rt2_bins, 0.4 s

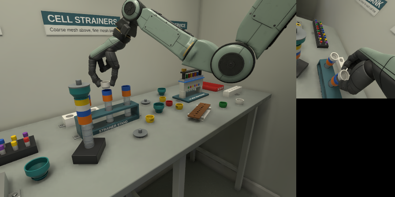R 440 480 183, 0 0 -100, 36 93 0, 29, tips 20 31 148, 31 80 150, 8 79 149, -14 52 68. Base. Camera -181 452 320, 92 -20 -33, -22 -98 -3

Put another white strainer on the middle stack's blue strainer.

0 128 128 122 128 128 128 224 128 128 128 128 128 128 128 128 128 128 128 128 128 128 128
